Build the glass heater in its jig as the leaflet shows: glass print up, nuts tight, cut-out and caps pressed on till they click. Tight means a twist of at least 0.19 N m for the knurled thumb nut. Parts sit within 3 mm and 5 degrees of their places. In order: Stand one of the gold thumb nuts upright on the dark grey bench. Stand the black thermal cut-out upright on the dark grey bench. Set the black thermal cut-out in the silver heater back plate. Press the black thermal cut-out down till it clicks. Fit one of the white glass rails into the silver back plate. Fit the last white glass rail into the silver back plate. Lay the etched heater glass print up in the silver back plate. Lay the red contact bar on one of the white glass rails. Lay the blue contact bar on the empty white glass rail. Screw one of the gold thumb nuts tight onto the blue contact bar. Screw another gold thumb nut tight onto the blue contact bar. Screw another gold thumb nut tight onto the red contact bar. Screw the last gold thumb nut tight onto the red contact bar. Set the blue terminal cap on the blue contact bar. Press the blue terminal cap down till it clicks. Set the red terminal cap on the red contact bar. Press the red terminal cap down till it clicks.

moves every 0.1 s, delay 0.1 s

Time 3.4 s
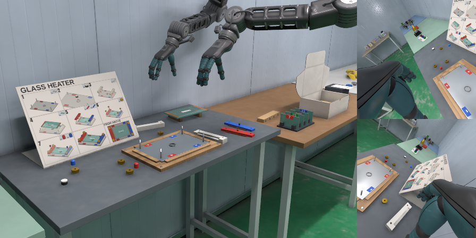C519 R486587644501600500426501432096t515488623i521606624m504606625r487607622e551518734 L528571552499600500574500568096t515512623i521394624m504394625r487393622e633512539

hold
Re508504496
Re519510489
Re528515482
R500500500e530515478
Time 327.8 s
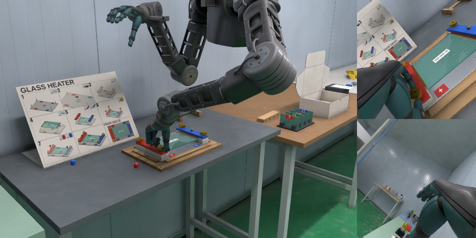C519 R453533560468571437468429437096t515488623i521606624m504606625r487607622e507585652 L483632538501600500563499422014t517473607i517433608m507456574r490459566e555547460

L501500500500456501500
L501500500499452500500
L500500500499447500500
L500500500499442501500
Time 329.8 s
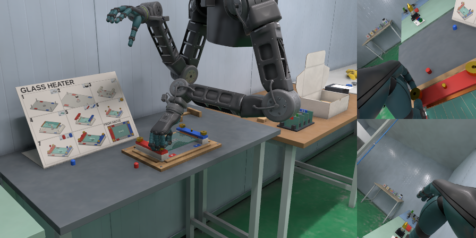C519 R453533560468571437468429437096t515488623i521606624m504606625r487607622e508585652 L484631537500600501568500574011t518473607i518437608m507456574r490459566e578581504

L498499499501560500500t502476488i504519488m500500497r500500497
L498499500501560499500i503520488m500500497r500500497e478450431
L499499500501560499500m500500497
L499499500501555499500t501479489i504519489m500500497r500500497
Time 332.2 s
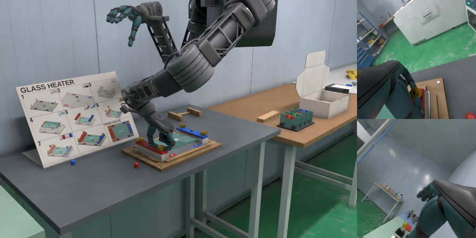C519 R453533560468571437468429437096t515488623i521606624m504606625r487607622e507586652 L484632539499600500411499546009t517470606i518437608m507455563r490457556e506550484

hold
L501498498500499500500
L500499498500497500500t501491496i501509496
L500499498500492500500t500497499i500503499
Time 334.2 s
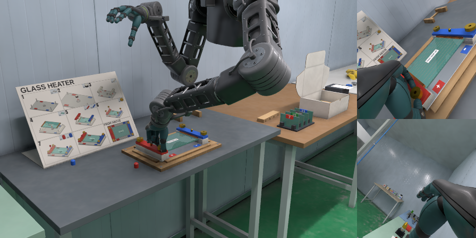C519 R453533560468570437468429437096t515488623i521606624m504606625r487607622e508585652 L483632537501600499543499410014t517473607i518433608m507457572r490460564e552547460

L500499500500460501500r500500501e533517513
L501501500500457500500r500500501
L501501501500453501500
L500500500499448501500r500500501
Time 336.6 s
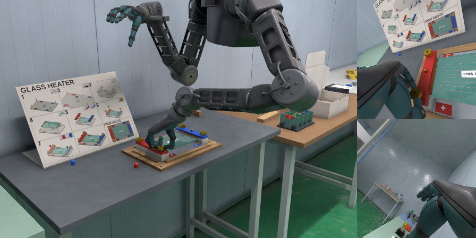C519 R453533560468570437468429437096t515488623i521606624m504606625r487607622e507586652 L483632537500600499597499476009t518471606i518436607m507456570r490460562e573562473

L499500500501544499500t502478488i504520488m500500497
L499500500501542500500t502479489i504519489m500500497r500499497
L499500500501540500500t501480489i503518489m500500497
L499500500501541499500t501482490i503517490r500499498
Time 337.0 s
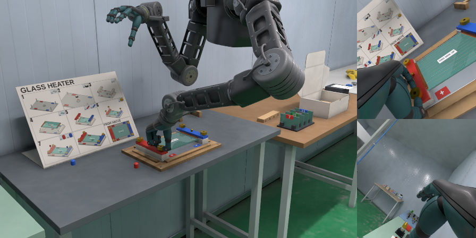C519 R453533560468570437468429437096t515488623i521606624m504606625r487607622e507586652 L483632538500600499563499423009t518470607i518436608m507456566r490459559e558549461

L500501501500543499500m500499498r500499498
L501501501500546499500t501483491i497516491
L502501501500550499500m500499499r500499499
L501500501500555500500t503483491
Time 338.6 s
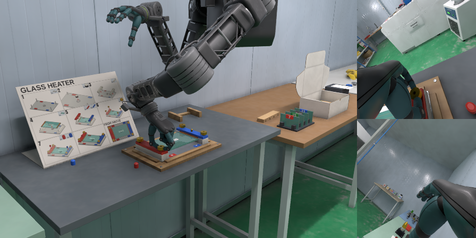C519 R453533560468571437468429437096t515488623i521606624m504606625r487607622e507586652 L484632539499600500417500556010t518471607i517436608m507455563r490457556e507551485

Lt501486494i503513493
L500500498500495500500t500493497i501506497e499497498
L500500498500488500500t500501500i500499500e498493496
L500500499500472500500t500503500i499497500
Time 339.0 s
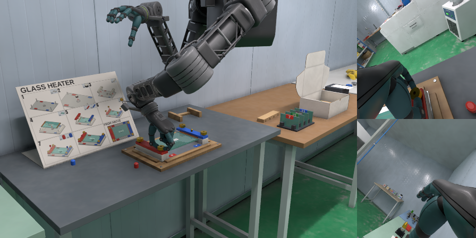C519 R453533560468571437468429437096t515488623i521606624m504606625r487607622e507586652 L484632539499600500417500555010t518471607i518436608m507455563r490457556e506551485

L500500500501454500500
L500500500501442500500e525504480
L499500500500439500500
L498500501500439500500
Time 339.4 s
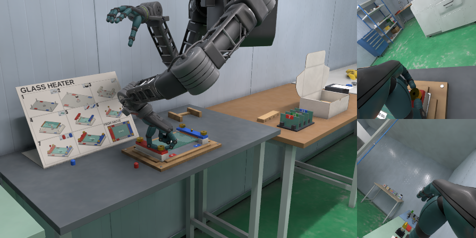C519 R453533560468571437468429437096t515488623i521606624m504606625r487607622e508585652 L484632538500600500400500504014t517474607i517433608m507455563r490457556e511551480

L498500500500439501500m500500502r500501502
L498500499500439501500m500501506r500501505
L498500499500439501500m500502507r500501505
L498500499501439501500m500501507r500501506
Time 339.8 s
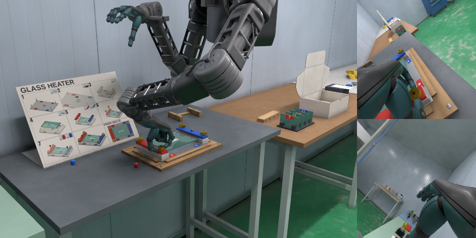C519 R453533560468570437468429437096t515488623i521606624m504606625r487607622e508585652 L483632538500600498430499428014t517474607i517433608m507456565r490458558e526551470

L499499499501439501500m500500505r500501505
L499499499501443501500
L499499499501449501500
L499499499501454501500e536500496
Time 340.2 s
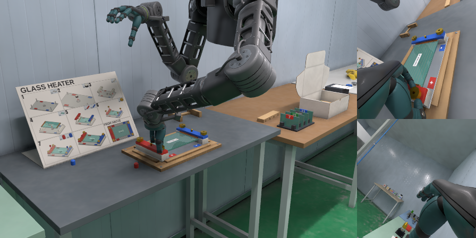C519 R453533560468570437468429437096t515488623i521606624m504606625r487607622e508585652 L483632538501600499506498400014t517474607i517433608m507457573r490459564e544548462

L499499499501458501500i500500499
L501500500500460500500r500500501e533511505
L500500500500461501500m500500501
L501500500500457501500
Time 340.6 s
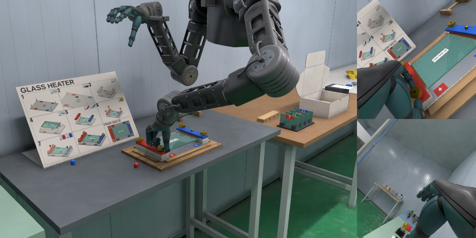C519 R453533560468571437468429437096t515488623i521606624m504606625r487607622e507585652 L483632537501600500562499421014t517474607i517433608m507456573r490459565e557549461

L501500500500453501500
L500500500499448500500
L500500500499444500500
L501500500499441501500
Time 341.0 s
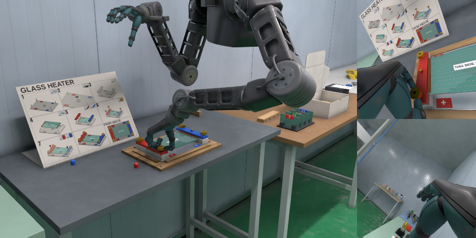C519 R453533560468571437468429437096t515488623i521606624m504606625r487607622e507586652 L483632537501600501597499474014t517474607i517433607m507457574r490459566e572560471

L502500500499439501500
L501501500499439500500
L501500501499439500500e498533586
L501500501499452499500
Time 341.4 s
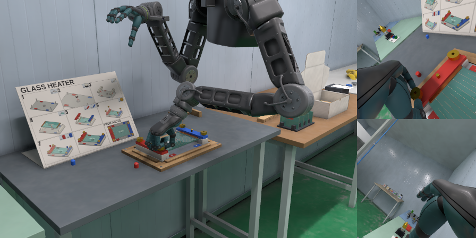C519 R453533560468571437468429437096t515488623i521606624m504606625r487607622e507586652 L484632537500600501584499555014t517474607i517433607m507457574r490459566e583578501

L500500502499475499500
hold
hold
hold
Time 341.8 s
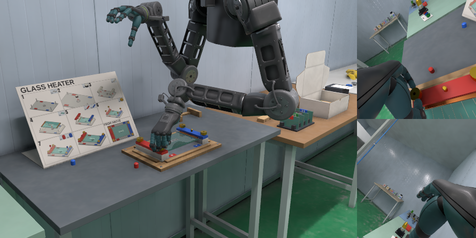C519 R453533560468570437468429437096t515488623i521606624m504606625r487607622e508585652 L484632537500600501553499585014t518474607i517433607m507457574r490459566e581584519

L500500500500500500500
L500500500500501500500t500494499i501505500
L500500500500506500500t500495500
L500500500500514500500t499500500
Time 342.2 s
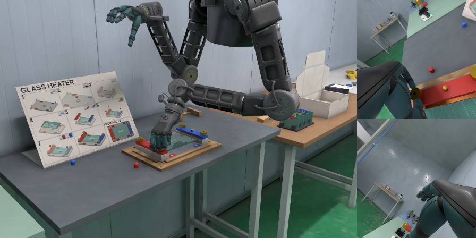C519 R453533560468571437468429437096t515488623i521606624m504606625r487607622e508585652 L484632537500600501553499585013t518473607i517434607m507457574r490459566e581584518

L499500498500532500500t500496498i500503498
L498500499500549500500t501486493i502512493m500500498r500500498e504477432
L499500499500558500500t503477488i504519488m500500497r500500497
L498499499501560500500t502477488i504520488m500500497
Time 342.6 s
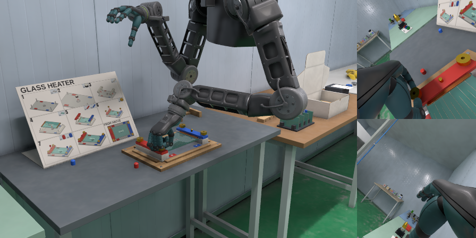C519 R453533560468571437468429437096t515488623i521606624m504606625r487607622e508585652 L484632537500600500583500556009t518471606i518436607m507457573r490459565e583579503

L497499500501560500500t502477488i504521488m500500497r500500497e473453423
L497498500501559500500t502478489i504520489m500500497r500500497
L498498500501554499500t503479490i503519490m500500497
L498499500502548499500t503480490i503518490m500500497r500500497
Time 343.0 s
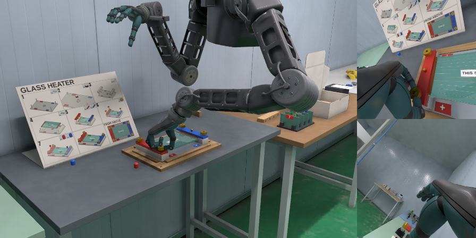C519 R453533560468570437468429437096t515488623i521606624m504606625r487607622e507586652 L483632537500600499597499476007t517469606i519437607m507456569r490459561e573562473

L498499500502544500500t502482491i503517491m500500497
L498499500501542500500t501483492i503516492m500500497r500499497
L498499500501540500500t501485492i503515492m500500497
L499499500501541499500t501485493i503514493m500499498
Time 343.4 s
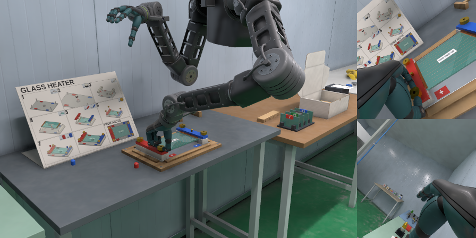C519 R453533560468570437468429437096t515488623i521606624m504606625r487607622e508586652 L483632538500600499563499423008t518469606i518437607m507456565r490459558e558549461

L499499501500543499500t501486493r500499499
L499499501500546500500m500499499
L500499501501551500500t501487493i502514493r499499499
L501499501501556499500i501513493
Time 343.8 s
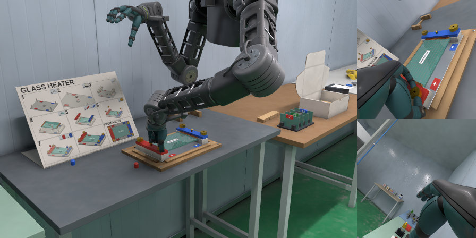C519 R453533560468571437468429437096t515488623i521606624m504606625r487607622e507586652 L483632538500600499509499400008t518469607i519436608m507455563r490458556e546548462

L501499501500559499500t501487494
L501499501500560499500
L501499501500560499500
L502499501500560500500
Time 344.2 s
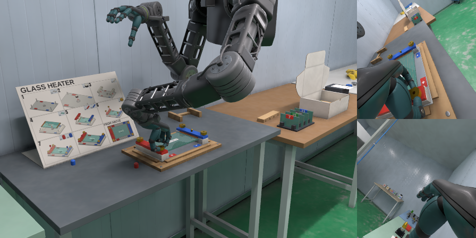C519 R453533560468571437468429437096t515488623i521606624m504606625r487607622e507586652 L483632538500600500434499425009t518470606i518437608m507455563r489457556e529553470

L502499500500560500500
L502499499500560500500e465496522
L502499499499560500500
L502499498499559500500
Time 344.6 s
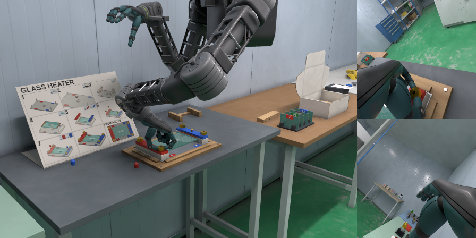C519 R453533560468571437468429437096t515488623i521606624m504606625r487607622e507586652 L484632539499600500400499500009t518470606i518437608m507455563r489457556e514554480

L502499498500542499500
L501499498500520499500
hold
hold
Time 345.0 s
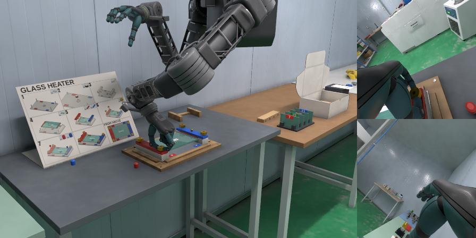C519 R453533560468571437468429437096t515488623i521606624m504606625r487607622e507586652 L484632538500600500417500556009t518470607i518437608m507455563r489457556e507552485

L501499499500493500500t501488494i502511494e498494498
L501499499500484500500t500495498i501505498e497491495
L500499499500466500500t500501500i500499500
L500499500500450500500t500503500i499498500
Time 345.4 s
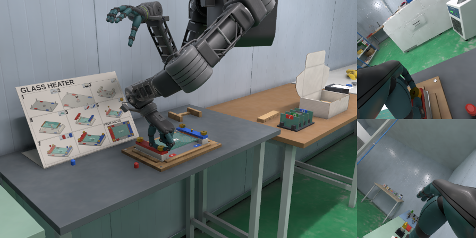C519 R453533560468570437468429437096t515488623i521606624m504606625r487607622e508585652 L484632538500600500413500550009t517470606i518437608m507455563r489457556e506550484

L500500500500440500500t501503500i500498499
L499500500500438501500
L499500500500438501500t500501500i500499500
L498500500500438500500m500501502r500501502
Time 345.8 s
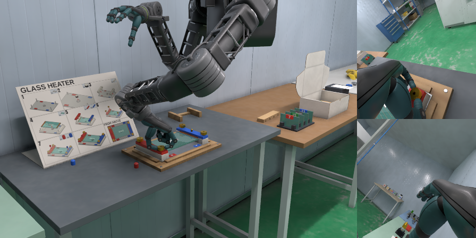C519 R453533560468570437468429437096t515488623i521606624m504606625r487607622e507586652 L484632538500600499403499478014t518473607i518434607m507455563r489457556e515552477

L498500499501438500500m500501505r500502504
L498500499501438501500m500501505r500502505
L499500498500438501500t500499500m500500506r501501505
L499500498500439500500m500500505r501500504
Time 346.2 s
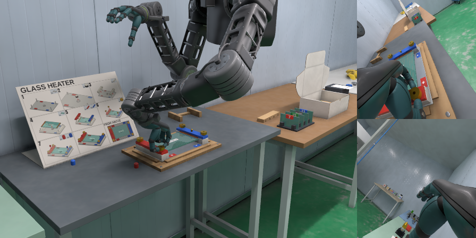C519 R453533560468570437468429437096t515488623i521606624m504606625r487607622e507586652 L483632538500600499452499412014t517474607i517434608m507456567r489459559e533552467

L498499498501444501500m500500504r500500504
L499499499501450501500m499500503
L499499499501454501500e536500497
L500499499501458501500m500500501
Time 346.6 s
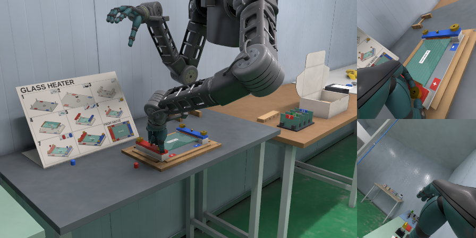C519 R453533560468570437468429437096t515488623i521606624m504606625r487607622e507586652 L483632538501600498527498404013t517473607i517433608m506456572r490459565e548547460

L501500499501460501500
L500500500500460501500
L500500500500457500500e538527522
L500500500500454501500
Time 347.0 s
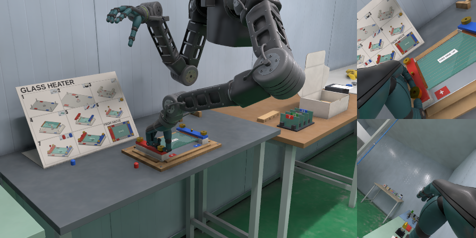C519 R453533560468570437468429437096t515488623i521606624m504606625r487607622e508585652 L483632537501600500575499434013t517473607i517433608m506456573r490459565e561551463

L501500499499448501500
L500500499499443501500t500500499
L501500500499440500500e531547571
L501500500499440500500
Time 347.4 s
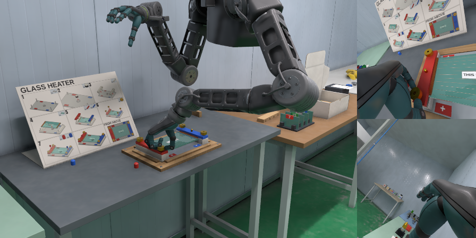C519 R453533560468571437468429437096t515488623i521606624m504606625r487607622e507585652 L483632537501600501600499498013t517473607i517433608m506456573r490459565e578567480

L501500500499440500500
L502500500499440500500e497531584
L501500501499456500500t501500500
L500500501499479500500
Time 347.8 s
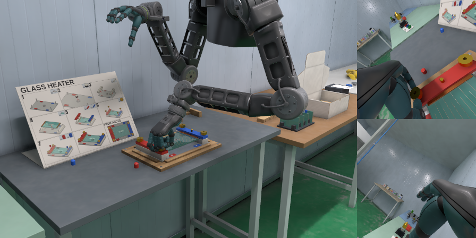C519 R453533560468571437468429437096t515488623i521606624m504606625r487607622e507586652 L484632537500600502568499574013t517473606i517433608m506456573r490459565e583582512

hold
hold
L499500501
hold
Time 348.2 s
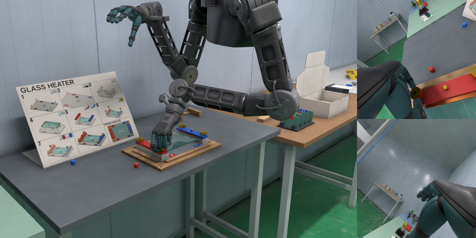C519 R453533560468571437468429437096t515488623i521606624m504606625r487607622e507586652 L484632537499600501553500585013t518474606i517433608m506456573r490459565e582584519

hold
L499500500
Lt499499501
hold
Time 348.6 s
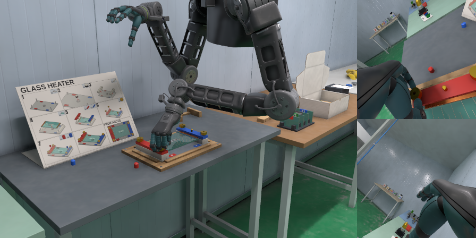C519 R453533560468571437468429437096t515488623i521606624m504606625r487607622e507586652 L484632537500600501553500585013t518474606i517433608m506456573r490459565e581584519

hold
L500500500500506500500i500505500m500500501r500500501
L500501500500514500500t500500499
L500501499500532499500t501497498i500502499
L499500499500548499500t502488495i502508495m500500498r500500498e504477432
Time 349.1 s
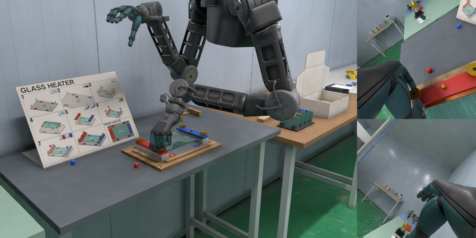C519 R453533560468571437468429437096t515488623i521606624m504606625r487607622e507586652 L484632537500600501560500580012t517473607i518436608m507457574r490459566e582583516

L499500499500558500500t502479491i503516490m500500497r500500497
L498499499501560500500t502476488i504521487m500500497
L497499500501560500500i504520488m500500497r500500497e473454423
L497499500501559500500m500500497r500500497
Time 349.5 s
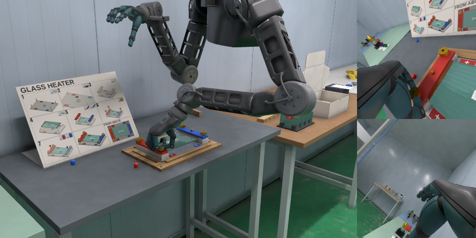C519 R453533560468570437468429437096t515488623i521606624m504606625r487607622e507586652 L484633537501600500600499507007t517470606i518437606m507456571r490459563e577567480

L497499500501554500500t503478489i503520489m500500497
L497499500502548500500t503479490i503519490m500500497r500499497
L497499500502544499500t502481490i502517491m500500497
L497499500501542499500t502482491m500500497r500499497
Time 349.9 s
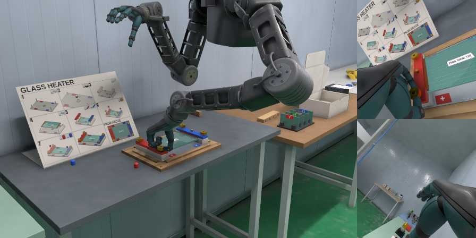C519 R453533560468570437468429437096t515488623i521606624m504606625r487607622e508586652 L483632538500600499583499445007t517469606i519437607m507456568r490459560e565554465

L498499500501540500500t502483492i503515492m500500497
L498499501501541500500t502485492i500515492r500499498
L499499502501543499500i499514492m500499498
L499499502501546499500t502486493i499514493r500499499
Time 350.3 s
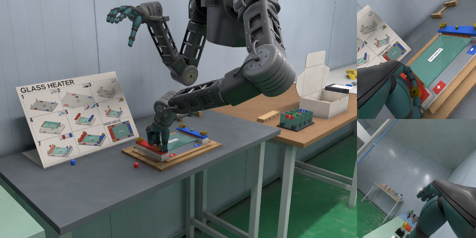C519 R453533560468571437468429437096t515488623i521606624m504606625r487607622e508586652 L483632538500600499540499408007t517469606i521437607m507456564r490458557e552547460

L499499501501551499500t501486493i502513493m500499499
L499499502500556500500t501487494
L500499502500559500500
L500499502500561499500
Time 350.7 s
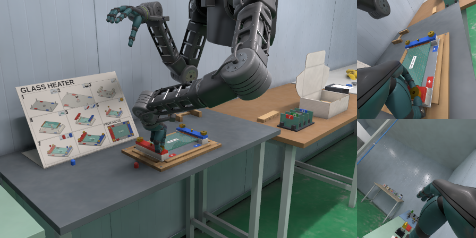C519 R453533560468571437468429437096t515488623i521606624m504606625r487607622e507586652 L483633538500600499471499404008t518469606i518436607m507455563r489457556e538551465

L501499502500561499500t500487494
L501499501500561499500
L502499501500561499500e460499526
L502499500499561499500
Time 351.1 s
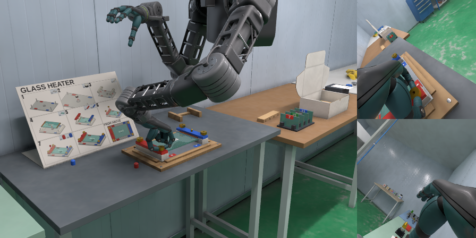C519 R453533560468571437468429437096t515488623i521606624m504606625r487607622e507585652 L483633539499600501405499468009t518470606i518437607m507455563r489457556e517554478

L502499500499560500500
L502499500499560500500
L501499499499544500500
L501499499499521499500
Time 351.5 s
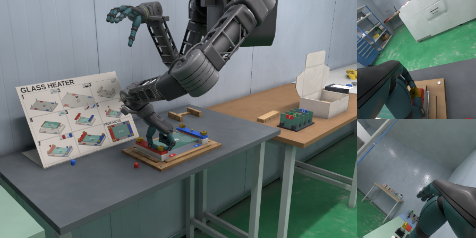C519 R453533560468571437468429437096t515488623i521606624m504606625r487607622e508585652 L484633539499600501408499540009t518470606i518437607m507455563r489457556e509553483

hold
hold
L501499500500494501500t500488495i502512494e496494498
L500499500500485501500t500494498i501506498e496491496
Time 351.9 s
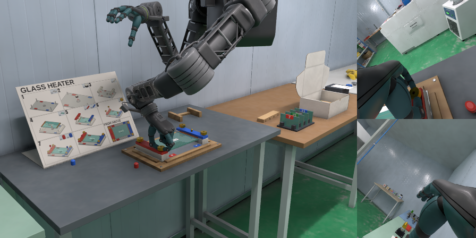C519 R453533560468571437468429437096t515488623i521606624m504606625r487607622e508585652 L484633538500600500417500556009t518470606i518437607m507455563r489457556e507552485

L500499500500467500500t500501500i500499500
L500499501500451500500t501503500i500498500
L499500501500442500500i500498499
L499500500500440500500
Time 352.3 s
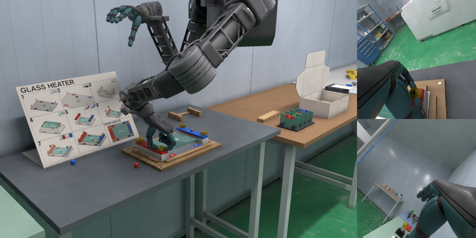C519 R453533560468570437468429437096t515488623i521606624m504606625r487607622e508585652 L484632539499600500402499518011t517472607i518435608m507455563r489457556e510551482

L498500499500440500500
L499500499500440500500
L499500499500440500500
L499501499500440501500
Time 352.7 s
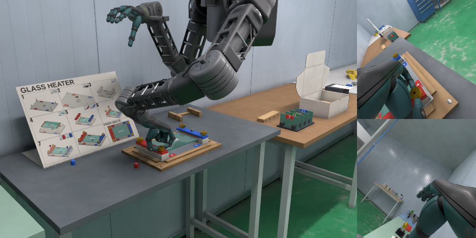C519 R453533560468570437468429437096t515488623i521606624m504606625r487607622e508585652 L483632539500600499421499438013t518473607i518434607m507455563r489457556e524553472

L498501499500440501500m500500501
L499500499500441501500e542486479
L499499498500446501500m500501504r500501504
L500499499501452501500m500501504r500502504e535493490
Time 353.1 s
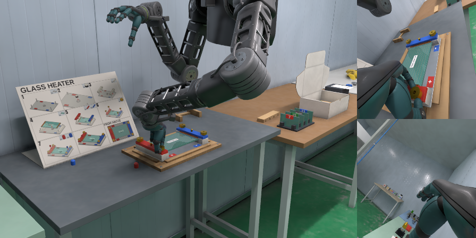C519 R453533560468571437468429437096t515488623i521606624m504606625r487607622e508585652 L483633538501600499493499400013t518473607i518434607m507455563r489457556e541549463

L500500500501456501500e537503498
L501500500500459501500
L501500500500461501500m500500502r500500502
L500500500500461501500m500500502
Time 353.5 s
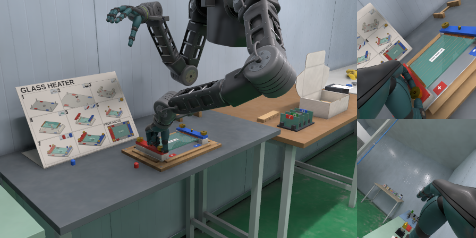C519 R453533560468570437468429437096t515488623i521606624m504606625r487607622e507585652 L483632538501600500555499416013t518473607i518434607m507456567r490459560e555549461

L501501501500457500500e538527522
L501500501499454500500
L501500501499449501500
L500500500499444501500t499500500
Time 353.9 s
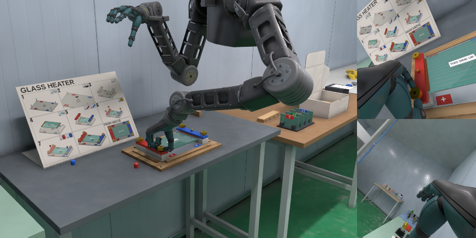C519 R453533560468571437468429437096t515488623i521606624m504606625r487607622e507585652 L483632537501600501592499461013t518473607i518434607m507456569r489459562e569558469

L501500500499440501500
L501500501499439500500t500500499e521544582
L501500501499439500500
L501500501499440500500e495531584
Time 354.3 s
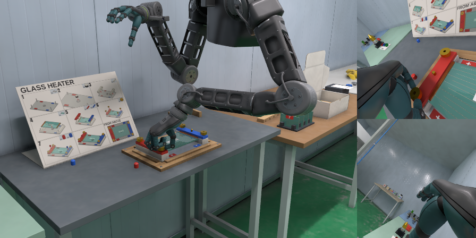C519 R453533560468571437468429437096t515488623i521606624m504606625r487607622e508585652 L484632537500600501587499549013t517473606i518434607m507456569r489459562e584579504

L501500502499456500500
L499500502499479499500
L500500500m500500501r500500501
hold
